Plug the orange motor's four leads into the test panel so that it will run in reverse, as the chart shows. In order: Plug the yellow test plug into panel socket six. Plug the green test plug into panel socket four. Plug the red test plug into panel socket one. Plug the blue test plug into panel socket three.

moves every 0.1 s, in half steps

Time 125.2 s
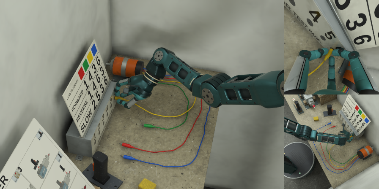C544 R481797558431568527500463593020t500478651i510506649m482510652e560742507

Rt500499501i519511504
R496498501503494505500i520512506
R500500500505488512500i521512506
R505502497504486514500i520512506
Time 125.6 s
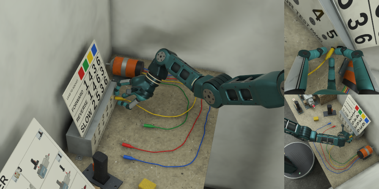C544 R482798558428564525498462592029t500477652i518511651m479512652e562743507

R507504498504484514500i518510504
R505504497503488511500
Ri510506503
Ri507504503
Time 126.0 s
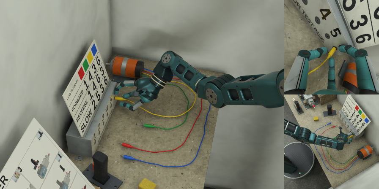C544 R484799557421558520494459591036t500477652i528516653m479512652e564743508

Ri505503502
Ri503502502
Ri502501502
Ri501500502
Ri500500501
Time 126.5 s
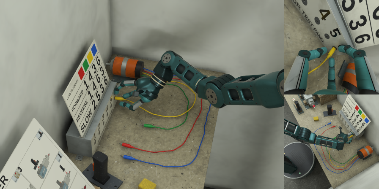C544 R484798557421558520494459591035t500477652i526515654m479512652e564743508

Ri499500501
Ri499499500
Ri497498499m501500500
Rt500504500i492495498m504498500
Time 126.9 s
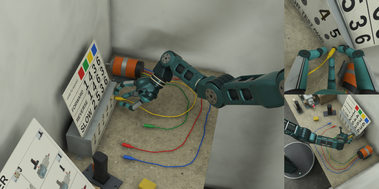C544 R483798557421558520494459591032t500477652i523513654m480512652e564743508

hold
Rt500504500i493496499m504498500
Rt500505500i495497499m504498500
Ri495497500m504498500
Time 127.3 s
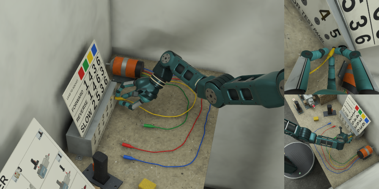C544 R483798557421558520494459591019t500483652i515509652m484509652e564743508

Rt500504500i495497500m504498500
Rt500505500m504497500
R500500500i496498500m501500500
Rt500502499i497498498m504498498
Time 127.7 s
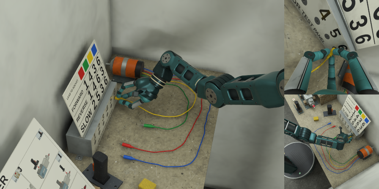C544 R483798557421558520494459591012t500486653i510506653m486508653e564743508

Rt500514491i482489487m520489487
Rt500524484i471483475m532482475
Rt500527481i470483473m534480470
Rt500524484i474485478m532482474
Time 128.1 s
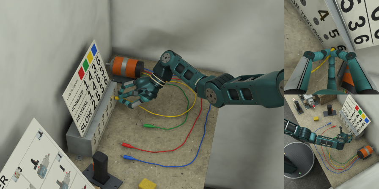C544 R483798557421558520494459591003t500488651i504502648m489507651e564743508

Rt500528480i473484474m535479467
Rt500527481i474485474m535480467
Rt500528480i473485473m536479466
hold
hold
Rt500527481m535480466
Ri474485474
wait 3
Rt500526481i500500501m534480467
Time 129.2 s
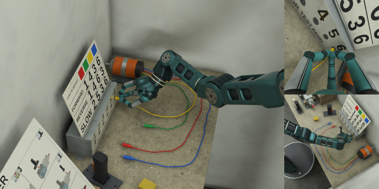C544 R483797557421558521494459591000t500490650i501500646m490506651e564743508

Ri512507506
hold
Rt500526482
hold
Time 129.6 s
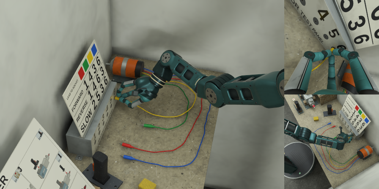C544 R483798557421558521494459591006t500491649i512507652m490506651e564743508

Ri501501501
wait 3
R498506499
R494504500
R489504501
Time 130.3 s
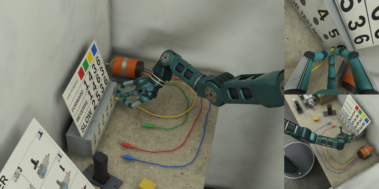C544 R483798557421558521494459591007t500491649i512507652m490506651e563742509

R485502502
R482502503
R478500504
R474500505
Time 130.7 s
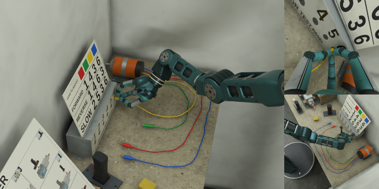C544 R483798558422559520493460591007t500491649i512507652m490506651e562740510

R471500506
R467500507
R493508504501500498500
R493506502501500502500
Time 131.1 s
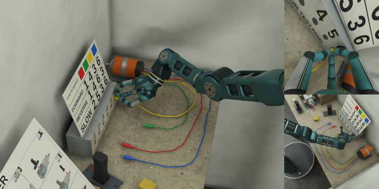C544 R482798558422560520493460592007t500491649i512507652m490506651e561738511

R491506502501500502500
R492506500
R491506502
hold
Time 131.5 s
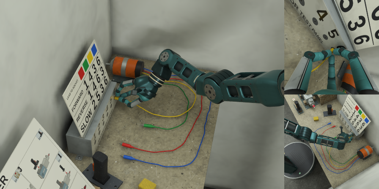C544 R482798558422559520493460591007t500491649i512507652m490506651e562740510

hold
R489502501501500502500
R485500502
R481498503
R476496504
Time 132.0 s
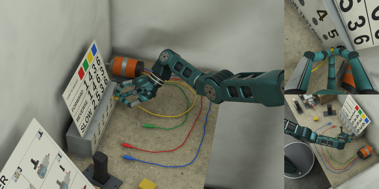C544 R482798558422559520493460591007t500491649i512507652m490506651e562740510

R472496505
R469494506
R465494507
R460494510
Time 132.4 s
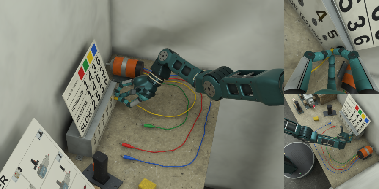C544 R482797558423560520493461592007t500491649i512507652m490506651e560737511

R457494511
R456492510
R456492508
Ri504502502e475456514
